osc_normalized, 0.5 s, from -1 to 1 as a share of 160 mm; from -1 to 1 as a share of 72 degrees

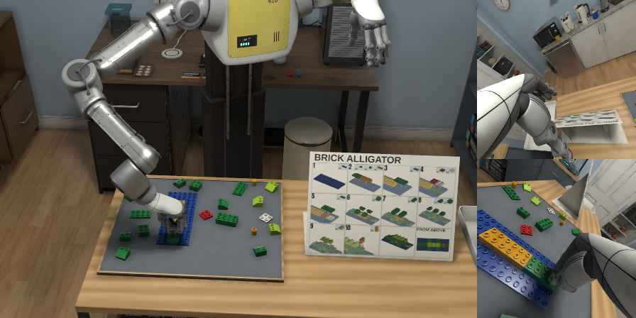R 526 -429 47, 1 0 -100, 37 93 0, 0, tips 17 43 134, 18 55 135, 7 47 80, -11 43 71. L 577 97 553, 0 0 -100, -100 0 0, 104, tips 9 10 133, 25 -112 135, 6 -113 135, -11 -113 131. Base. Camera 1781 -711 1222, -76 29 -58, 36 93 1

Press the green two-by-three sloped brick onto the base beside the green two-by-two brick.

[0.002, 0.004, -0.077, 0.000, 0.000, 0.000, 1.00, 0.019, 0.106, -0.058, 0.027, -0.104, -0.060, 0.000, 0.001, -0.028, 0.000, 0.000, -0.023, 0.000, 0.009, 0.000, 0.000, 0.000, 0.000, -1.00, 0.000, 0.000, 0.000, 0.000, 0.000, 0.000, 0.000, 0.000, 0.000, 0.000, 0.000, 0.000, 0.000, 0.000, 0.000]
